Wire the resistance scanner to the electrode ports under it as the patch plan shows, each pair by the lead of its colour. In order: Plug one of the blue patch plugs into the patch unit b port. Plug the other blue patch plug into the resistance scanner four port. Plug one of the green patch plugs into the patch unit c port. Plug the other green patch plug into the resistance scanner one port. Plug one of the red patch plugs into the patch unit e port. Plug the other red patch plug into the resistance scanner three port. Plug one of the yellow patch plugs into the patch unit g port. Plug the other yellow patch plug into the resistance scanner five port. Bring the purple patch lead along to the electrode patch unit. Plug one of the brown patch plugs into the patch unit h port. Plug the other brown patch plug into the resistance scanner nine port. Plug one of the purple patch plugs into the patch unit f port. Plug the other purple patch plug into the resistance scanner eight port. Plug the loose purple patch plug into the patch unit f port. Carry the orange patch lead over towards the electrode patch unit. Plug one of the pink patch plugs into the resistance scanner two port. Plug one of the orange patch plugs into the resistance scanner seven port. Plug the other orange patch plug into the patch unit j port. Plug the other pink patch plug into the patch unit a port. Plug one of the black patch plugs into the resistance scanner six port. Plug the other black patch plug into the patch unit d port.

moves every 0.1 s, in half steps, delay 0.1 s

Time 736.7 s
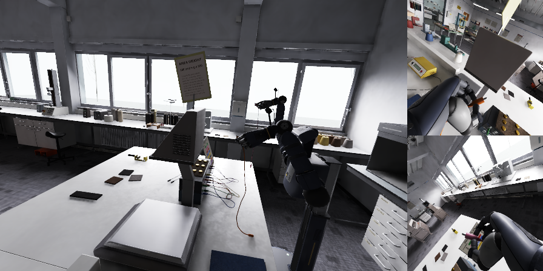C514 R617516633411538475477510597002t518534606i519557608m507544564r490543557l478541552e686568650 L546554461452556568579493561002t518466606i519444608m507455563r490457556l478458551e620590403

L519578588491488479500t500493497i501507496
L519578586491488479500t500492496i501508495
L519578586489486478500i502509495
L517578588489486478500t501491495i502510494
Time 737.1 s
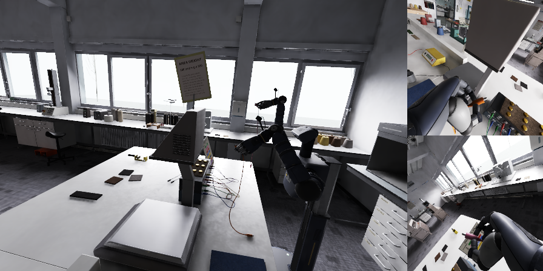C514 R617516633411538475477510597002t518534606i519557608m507544564r490543557l478541552e686568650 L551572480455567559570486570001t518466606i518444608m507455563r490457556l478458551e614587409

L518578590491486479500m500500499e459468556
L519578588491486479500e473450557
L517576588489486480500t500492496i502509495e484432567
L513576587488486480500t500491496e485426583
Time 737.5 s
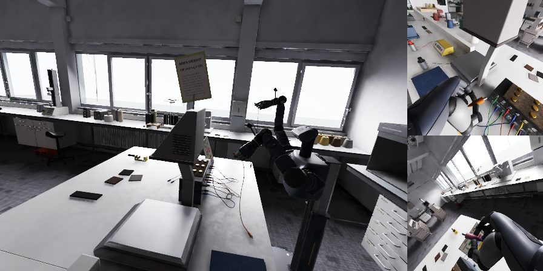C514 R617516633411538475477510597002t518534606i519557608m507544564r490543557l478541552e686568650 L555590499460578549560482578001t518466606i519444608m507455562r490457556l478458551e605580421

L505576589486482481500e477436601
L497576591486480485500e470452615
L497578591497484488500i501510494e465484604
L503578587508488492500e465512583
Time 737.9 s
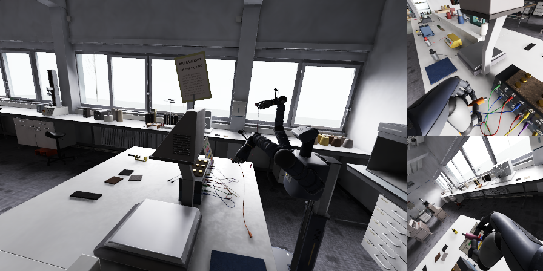C514 R617516633411538475477510597002t518534606i519557608m507544564r490543557l478541552e686568650 L555607518464586536546483587001t518466606i519444608m507455562r490457556l478458551e600566442

L506578585513490493500e465526575
L506578585515490495500e467530575
L506578585517490494500
L507580587515490495500
